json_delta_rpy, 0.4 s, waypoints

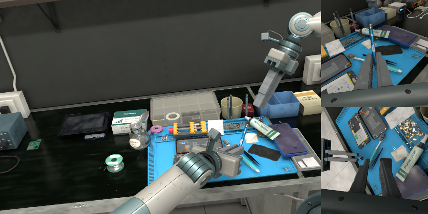R 464 -399 157, 17 54 -82, -1 -83 -55, 24. L 457 -256 70, 8 -91 -40, -99 -11 5, 9. Camera 71 391 690, 63 -58 -51, -72 -68 -12

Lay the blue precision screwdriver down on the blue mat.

{"right": {"position": {"x": 5.2, "y": -67.8, "z": 29.5}, "rotation": {"roll": -11.0, "pitch": -9.6, "yaw": -7.5}}, "left": {"position": {"x": -0.2, "y": -2.4, "z": -8.8}, "rotation": {"roll": 16.7, "pitch": 6.2, "yaw": 25.2}, "grip": 0.00}}
